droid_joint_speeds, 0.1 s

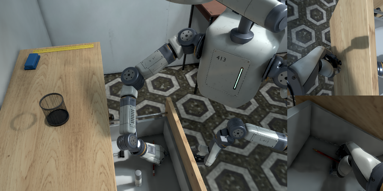R joints 57 35 -82 67 107 -80 -95, 368 -137 -1, -15 -8 -99, -53 85 1, 17, tips 17 24 106, 17 70 108, 6 43 74, -10 40 66, -22 39 60. L joints 15 42 -59 133 17 -68 149, 328 -5 84, 18 -87 -47, -50 -49 71, 20, tips 17 -28 124, 22 -63 126, 3 -64 126, -12 -56 122, -28 -58 109. Torso joints 389. Camera 830 117 909, -59 -40 -71, -56 83 0

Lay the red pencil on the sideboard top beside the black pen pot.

[-0.02, -0.03, 0.00, -0.06, -0.01, 0.01, -0.04, 0.82, 0.000, 0.000, 0.000, 0.000, 0.000, 0.000, 0.000, 0.000, 0.000, 0.000, 0.000, 0.000, 0.000, 0.000, 0.000, 0.00, 0.00, 0.00, 0.00, 0.00, 0.00, 0.00, 0.94, 0.000, 0.000, 0.000, 0.000, 0.000, 0.000, 0.000, 0.000, 0.000, 0.000, 0.000, 0.000, 0.000, 0.000, 0.000, 0.000]
